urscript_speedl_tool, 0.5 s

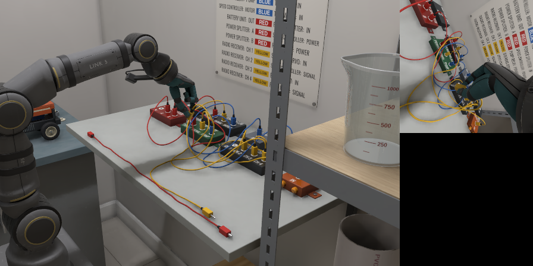R -26 379 1036, 27 95 -14, 63 -6 77, 1, tips 14 30 104, 13 49 105, 6 38 53. Base. Camera 511, 0 39 92, 100 0 0

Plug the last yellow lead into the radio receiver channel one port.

speedl(in_tool([-0.053, 0.146, 0.130, -0.01, -0.64, -0.18]), a=5)
rq_move(253)
set_thumb([0.000, 0.000, 0.000])
set_index([0.000, 0.000, 0.000])
set_middle([0.000, 0.000, 0.000])
set_base([0.000, 0.000, 0.000])
